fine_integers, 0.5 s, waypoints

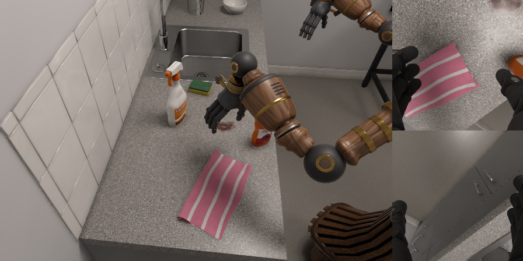R 699 -237 167, 0 0 -100, 0 100 0, 126, tips 0 -75 145, 23 74 147, 0 74 147, -23 74 147. L 516 519 158, 12 10 -99, -19 -97 -12, 97, tips 0 59 146, 23 -55 147, 0 -56 147, -23 -56 147. Camera 8 1060 878, 54 -44 -72, -63 -78 0
69919,-23661,16650,2,31413,-13,12610,0,-7530,14509,2303,7362,14674,0,7362,14674,-2303,7362,14674,51590,51901,15818,-30082,3042,-1641,9671,0,5878,14566,2303,-5489,14689,0,-5563,14692,-2303,-5550,14687

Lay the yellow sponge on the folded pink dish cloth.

69897,-23643,16569,7,31418,-10,12610,0,-7528,14510,2303,7360,14675,0,7360,14675,-2303,7361,14675,60770,45751,20818,-28922,171,-4305,8903,0,5381,14562,2303,-5305,14688,0,-5373,14704,-2303,-5267,14681
